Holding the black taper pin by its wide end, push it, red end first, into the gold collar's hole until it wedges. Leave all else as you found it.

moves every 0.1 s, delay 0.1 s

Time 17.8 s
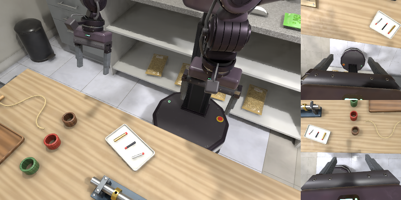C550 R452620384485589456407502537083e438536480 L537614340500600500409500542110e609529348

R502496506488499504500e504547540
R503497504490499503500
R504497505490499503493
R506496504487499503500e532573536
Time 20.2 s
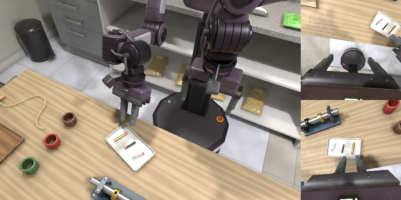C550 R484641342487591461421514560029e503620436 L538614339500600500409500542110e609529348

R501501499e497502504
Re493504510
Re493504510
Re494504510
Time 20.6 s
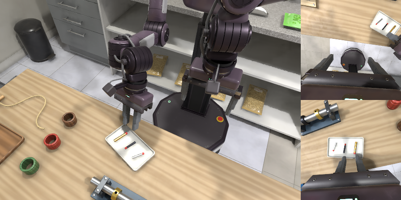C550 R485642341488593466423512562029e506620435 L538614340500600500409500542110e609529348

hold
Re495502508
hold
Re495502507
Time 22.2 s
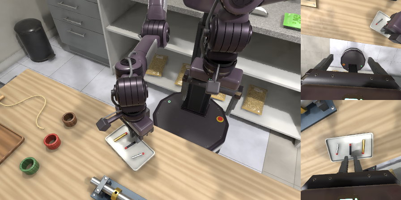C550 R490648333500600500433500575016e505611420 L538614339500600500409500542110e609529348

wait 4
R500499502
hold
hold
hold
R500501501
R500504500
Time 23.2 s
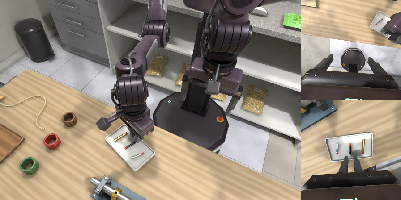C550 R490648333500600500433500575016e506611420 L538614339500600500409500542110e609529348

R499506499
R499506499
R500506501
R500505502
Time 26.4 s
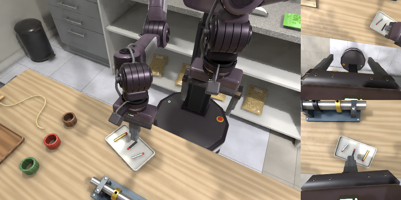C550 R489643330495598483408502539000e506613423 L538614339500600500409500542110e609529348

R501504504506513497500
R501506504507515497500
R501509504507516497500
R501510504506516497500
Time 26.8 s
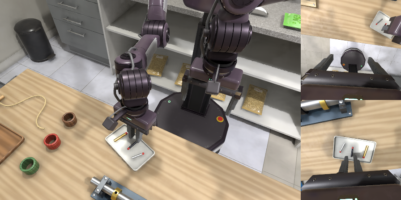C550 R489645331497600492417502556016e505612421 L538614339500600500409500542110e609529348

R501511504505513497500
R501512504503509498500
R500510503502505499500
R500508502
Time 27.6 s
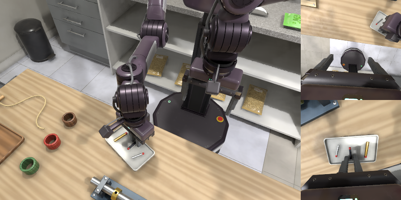C550 R490653332500600500429500570016e504611420 L538614339500600500409500542110e609529348

R500499502500500500484
hold
hold
hold
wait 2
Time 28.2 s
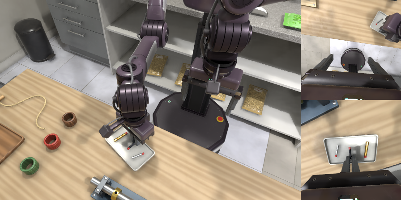C550 R490653332500600500429500570005e504611420 L538614339500600500409500542110e609529348

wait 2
R500496501
R500493501
R501491501499499500500
R501490501498497500500
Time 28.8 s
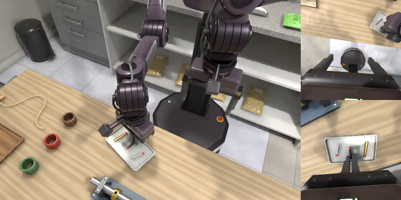C550 R490651332500600500429500570005e505611420 L538614339500600500409500542110e609529348

R500490500497492501500
R499490500495488502500
R499489498493483503500
R499489496492479504500
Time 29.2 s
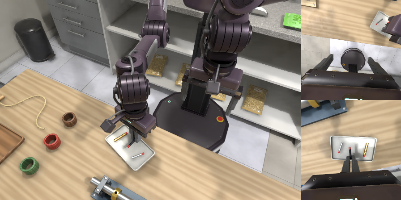C550 R490647332498600494419502559005e506612421 L538614339500600500409500542110e609529348

R498489494491475505500
R498489494490472507500
R498488492489471509500
R497488491489471511500
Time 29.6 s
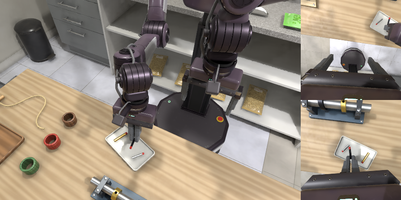C550 R489642329494597477403499522005e505614424 L538614339500600500409500542110e609529348

R497488490490472512500
R497488489491472513500
R497487487491473514500
R496487487491474515500
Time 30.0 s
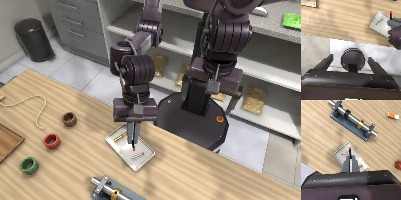C550 R488636322489590457406477475005e497614427 L538614339500600500409500542110e609529348

R496487486491474517500e459490504
R496487486491474518500e454485504
R496487486492475519500
R496488485492477520500
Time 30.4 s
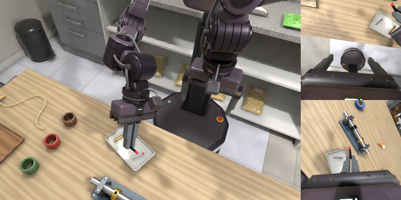C550 R486631316485579441433448447005e478609429 L538614339500600500409500542110e609529348

R496489485492478521500
R496489485492478522500
R495490485492479524500
R495492485492481525500
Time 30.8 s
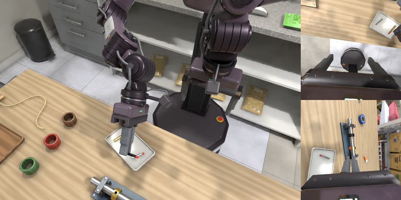C550 R484627308482566427475425438005e463598431 L538614339500600500409500542110e609529348

R496494485493482526500
R497495485493483527500
R497497485493484527500
R496499486494485528500
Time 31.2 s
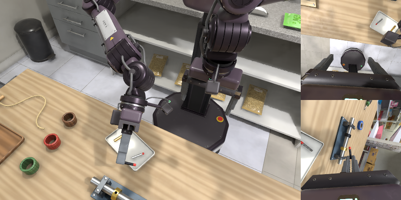C550 R482626301479550416524419446005e456588429 L538614339500600500409500542110e609529348

R497499487494487529500
R497500488494488530500
R498500489494489530500
R498501490494491530500
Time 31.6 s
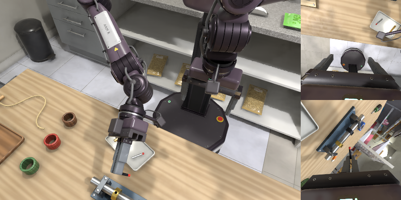C550 R481626296478534409563433460005e455582425 L538614339500600500409500542110e609529348

R498502491494492531500
R499501492494493531500
R499501493495495529500
R500501495496497527500
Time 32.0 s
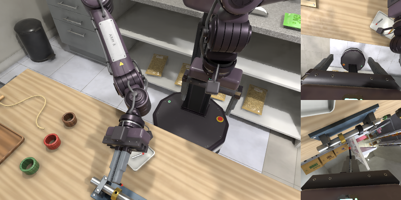C550 R480627291477515404591468473005e459579418 L538614339500600500409500542110e609529348

R500502497496499522500
R500501498497499517500
R500500499498499511500
R500499500498500507500
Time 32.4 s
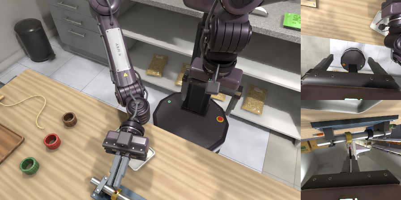C550 R479628289477502403597497477005e466580412 L538614339500600500409500542110e609529348

R500501502
R501501502
hold
R501500501
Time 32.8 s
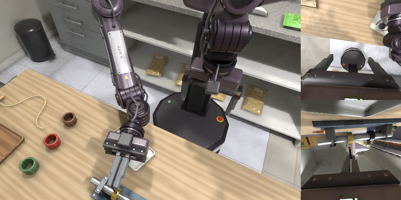C550 R479629289476501403597500476005e467581412 L538614339500600500409500542110e609529348

hold
hold
hold
R500501502
R500502502
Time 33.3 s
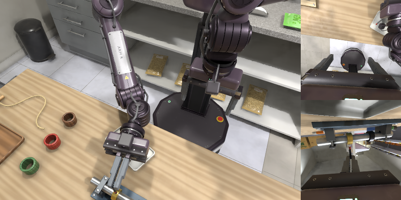C550 R479629289476501403597500476005e468581412 L538614339500600500409500542110e609529348

R501503501
R501502501
R501502502
R500502502
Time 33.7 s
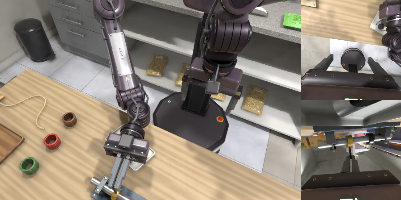C550 R480631289476501403597500476005e469582411 L538614339500600500409500542110e609529348

R500502501
R500502501
hold
hold
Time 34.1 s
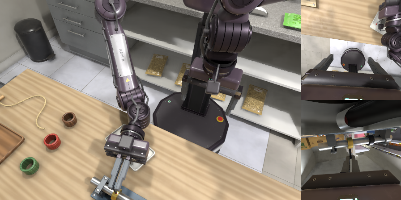C550 R479632289477501403597500477005e469583411 L538614339500600500409500542110e609529348

hold
R500505501
R501510502
R501510502
R500508501500500500510
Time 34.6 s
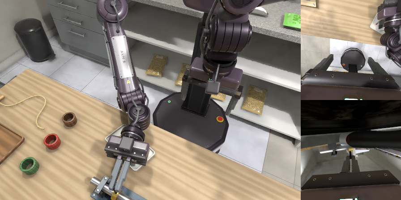C550 R480635289476501403597500476005e471585411 L538614339500600500409500542110e609529348

R500505501500500500508
hold
hold
R500498502500500500485
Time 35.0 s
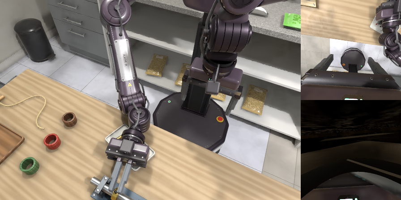C550 R480638289476501403597500476014e473587411 L538614339500600500409500542110e609529348

hold
hold
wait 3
R500500502
R500502501501500500500
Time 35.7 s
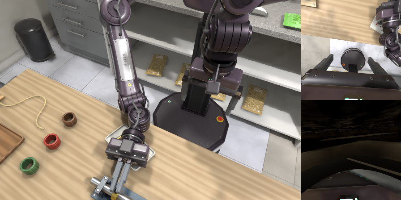C550 R480638289477501403597500477005e473586411 L538614339500600500409500542110e609529348

R500506501
R500509502502500500500
R500512502
R500514502503500500500
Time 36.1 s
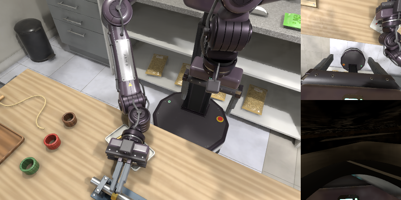C550 R480638289477501403597500477005e474587411 L538614340500600500409500542110e609529348

hold
R500514502
hold
hold
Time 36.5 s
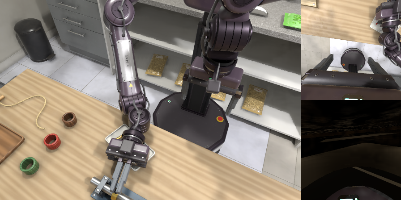C550 R480638289477500403597499477005e475588411 L538614340500600500409500542110e609529348

R500510502503500500500
R500506502502500500500
R500502502
R500499502
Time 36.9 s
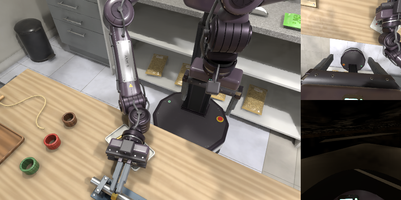C550 R480638289477500403597500477005e474588411 L538614339500600500409500542110e609529348

R500497501
R500496501
hold
hold
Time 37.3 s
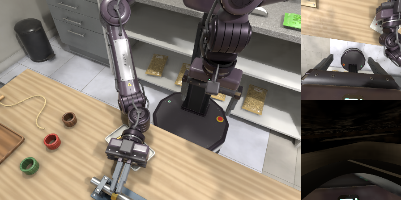C550 R480638289477502403597500477005e473587411 L538614339500600500409500542110e609529348

R500497501499500500514
R500498501
R500498502
R500497502500500500519
R501497504
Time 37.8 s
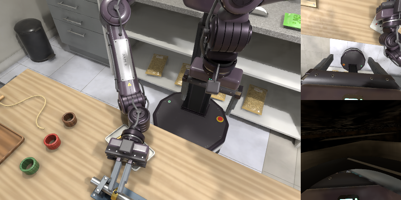C550 R479637289477501403597500477019e473587411 L538614339500600500409500542110e609529348

R502492505500500500520
R503485509
R504479514499500501540e485485503
R504475517499500501535e483481503
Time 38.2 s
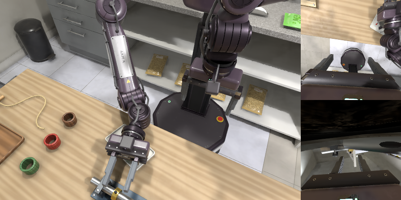C550 R480634291476502403597500476044e469584412 L538614339500600500409500542110e609529348

R505474519500500500540
R505477517500500500537
R504482514
R503488510
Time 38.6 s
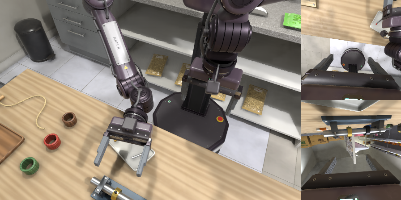C550 R482623299476501403597500476102e460575415 L538614339500600500409500542110e609529348

R501493506
R501497503
hold
hold
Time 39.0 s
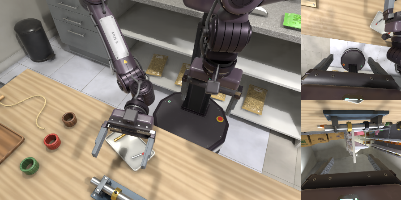C550 R482620302476501403597500476110e458573417 L538614339500600500409500542110e609529348

hold
hold
hold
hold
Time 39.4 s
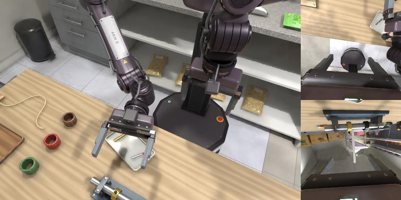C550 R482620302476501403597500476110e458573417 L538614339500600500409500542110e609529348

hold
hold
